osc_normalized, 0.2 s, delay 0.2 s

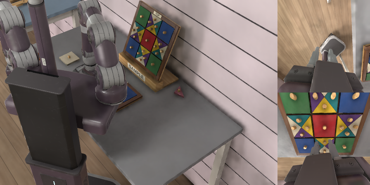R 323 14 89, 1 1 -100, -44 -90 -1, 32. L 218 371 85, -1 -1 -100, 43 -90 0, 32. Base. Camera -965 -589 1389, 69 19 -69, 28 -96 1

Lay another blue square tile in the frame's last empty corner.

[-0.038, -0.287, -0.002, -0.008, -0.006, 0.037, 0.33, 0.000, 0.000, 0.000, 0.000, 0.000, 0.000, 0.33, 0.000, 0.000, 0.000]
